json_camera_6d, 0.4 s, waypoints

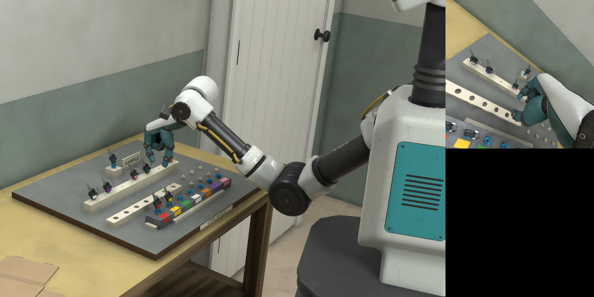R -162 28 1606, -8 92 37, -81 -27 51, 13, tips 14 27 124, 15 67 125, 6 43 74, -10 40 66, -21 39 59. Base. Camera 773, 9 -92 -38
{"arm": {"position": [-0.162, 0.028, 1.606], "rotation": [-0.576, 0.263, -0.774, -0.814, -0.275, 0.512], "gripper": 0.013, "thumb": [0.014, 0.027, 0.124], "index": [0.015, 0.067, 0.125], "middle": [0.006, 0.043, 0.074], "ring": [-0.010, 0.040, 0.066], "little": [-0.021, 0.039, 0.059]}, "base": [0.000, 0.000, 0.000]}

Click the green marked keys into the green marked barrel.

{"arm": {"position": [-0.195, 0.000, 1.681], "rotation": [-0.536, 0.274, -0.798, -0.840, -0.266, 0.473], "gripper": 0.013, "thumb": [0.015, 0.027, 0.125], "index": [0.015, 0.067, 0.125], "middle": [0.006, 0.043, 0.074], "ring": [-0.010, 0.040, 0.066], "little": [-0.021, 0.039, 0.060]}, "base": [0.000, 0.000, 0.000]}
